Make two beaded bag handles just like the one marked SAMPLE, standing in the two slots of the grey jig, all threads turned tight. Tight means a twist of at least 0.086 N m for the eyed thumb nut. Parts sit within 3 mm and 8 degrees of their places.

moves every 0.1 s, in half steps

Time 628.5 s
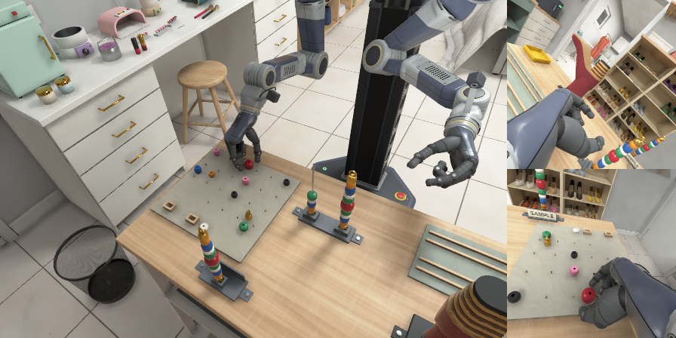C545 R478657410520593468415500448024t515519625i515574626m506543575r490540566l479540559e533635501 L568620356407518468468500595021t516479625i515428625m507456574r490460566l478461560e581619470

Rt500506500i500495500
Ri500494500
Rt500506500i500494500
Rt500505500i500494500
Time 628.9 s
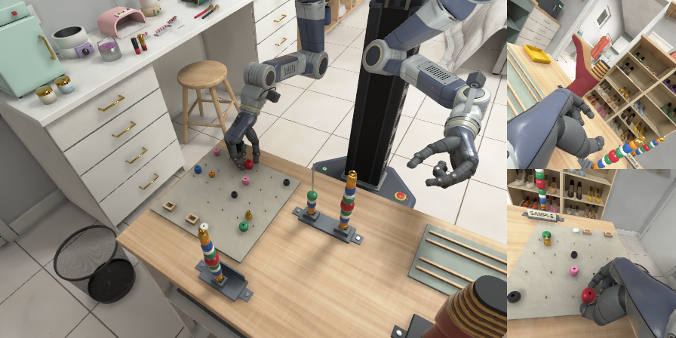C545 R478657410520593468415500448015t515526625i515568626m506543575r490540566l479540559e533635501 L568620356407518468468500595021t516479625i515428625m507456574r490460566l478461560e581619470

Rt500505500i500494500
Rt500505500i500493500
Rt500502499i500496499
Rt501507498i501492497m500500498r500500498l500500499
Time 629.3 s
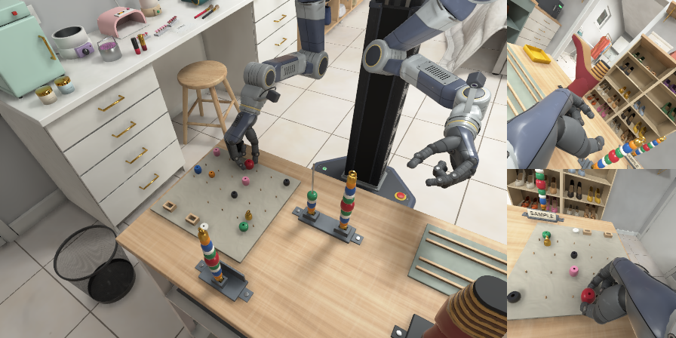C545 R478657410520593468415500448012t515527625i515565626m506543574r490540566l479540559e533635501 L568620356407518468468500595021t516479625i515428625m507456574r490460566l478461560e581619470

Rt501508497i501492497m500500497r500500497l500500497
Rt501510498i501492498m500500497l501500497
Rt501509498m500500497r500500497
Rm500500497r500500497l501501498
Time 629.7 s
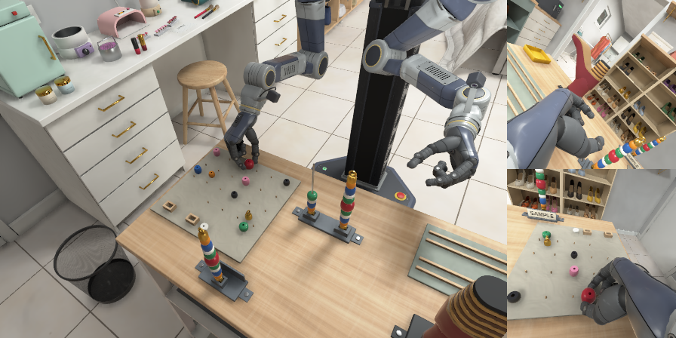C545 R478657410520593468415500448011t515528624i515565626m506544571r491540562l479540556e533635501 L568620356407518468468500595021t516479625i515428625m507456574r490460566l478461560e581619470

Rm500500497l500500498
R503496501m500500497r500500497l500500498
R503478501m500500497l500500498
R502456499
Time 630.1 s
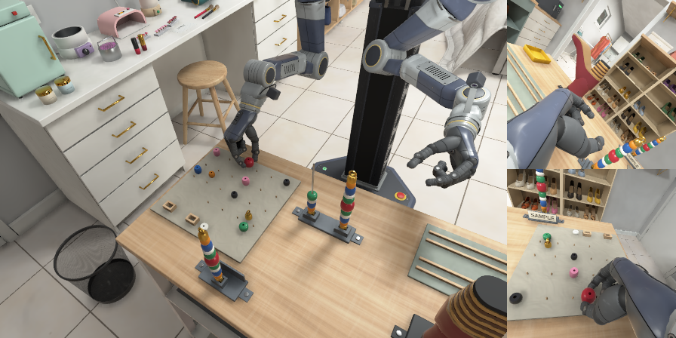C545 R478654410520593468415500448011t515528624i515565626m506544567r491540559l479540553e533635501 L568620356407518468468500595021t516479625i515428625m507456574r490460566l478461560e581619470

R509434490m500500497r499501499l500501499
R520420479
R535422464e505492433
R546434449t500508498m500501500r500502499l500500499e510488429
